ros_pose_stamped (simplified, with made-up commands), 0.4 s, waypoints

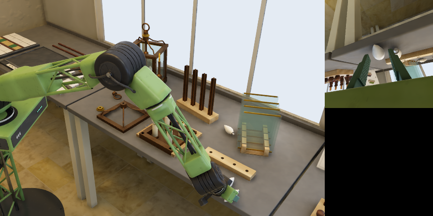R 1065 -158 25, 42 49 -76, -76 65 0, 48. Base. Camera 919 -1129 1029, -11 83 -54, 99 14 2
pose: {position: {x: 1.0647, y: -0.1582, z: 0.0253}, orientation: {x: -0.395, y: 0.852, z: 0.145, w: 0.311}}
gripper: {position: 0.0484}
base: {forward: 0.0000, left: 0.0000, turn_left: 0.000}

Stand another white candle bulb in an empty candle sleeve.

pose: {position: {x: 1.0715, y: -0.1504, z: 0.0119}, orientation: {x: -0.395, y: 0.852, z: 0.144, w: 0.312}}
base: {forward: 0.0001, left: -0.0001, turn_left: 0.000}
